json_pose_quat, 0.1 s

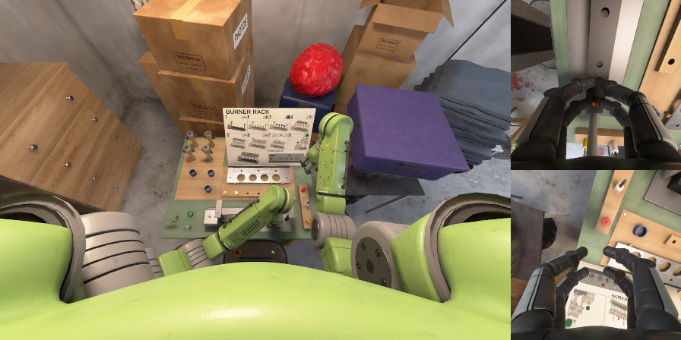R 455 -247 154, 0 0 -100, -35 94 0, 22, tips 19 -19 146, 18 19 147, -18 19 147, -18 -19 146. L 261 -70 51, 0 0 -100, 100 6 0, 0, tips 18 5 145, 18 -8 145, -18 -13 145, -18 12 145. Base. Head 0 62. Camera 97 -1 806, 47 0 -88, 0 -100 0
{"right": {"position": [0.455, -0.247, 0.154], "rotation": [0.002, 0.176, -0.984, -0.001], "gripper": 0.022, "thumb": [0.019, -0.019, 0.146], "index": [0.018, 0.019, 0.147], "middle": [-0.018, 0.019, 0.147], "ring": [-0.018, -0.019, 0.146]}, "left": {"position": [0.261, -0.070, 0.051], "rotation": [0.001, -0.684, -0.730, -0.001], "gripper": 0.000, "thumb": [0.018, 0.005, 0.145], "index": [0.018, -0.008, 0.145], "middle": [-0.018, -0.013, 0.145], "ring": [-0.018, 0.012, 0.145]}, "base": [0.000, 0.000, 0.000], "head": [-0.002, 1.083]}

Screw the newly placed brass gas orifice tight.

{"right": {"thumb": [0.019, -0.018, 0.146], "middle": [-0.018, 0.020, 0.146]}, "left": {"position": [0.269, -0.072, 0.051], "rotation": [0.002, -0.838, -0.546, -0.001], "thumb": [0.018, 0.002, 0.143], "index": [0.018, -0.003, 0.143], "middle": [-0.018, 0.001, 0.139], "ring": [-0.018, -0.001, 0.139]}}
